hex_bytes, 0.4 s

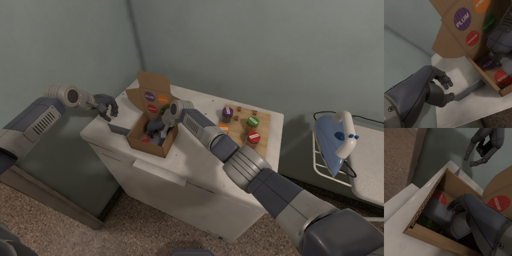R -149 641 483, -1 100 0, -93 -1 36, 34, tips 15 13 125, 16 80 124, 6 45 63, -10 44 56, -21 42 51. L -340 540 523, -7 100 5, -33 3 -94, 15, tips 15 -32 125, 23 -62 126, 6 -62 126, -10 -40 66, -21 -39 59. Base. Head 0 49. Camera 659, 0 76 65, 100 0 0

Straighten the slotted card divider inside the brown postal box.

7FA802797800800800A3D800800800800800800800800800800800800800800800800800800800800800D93800800800800800800800800800800800800800800800800800800800800
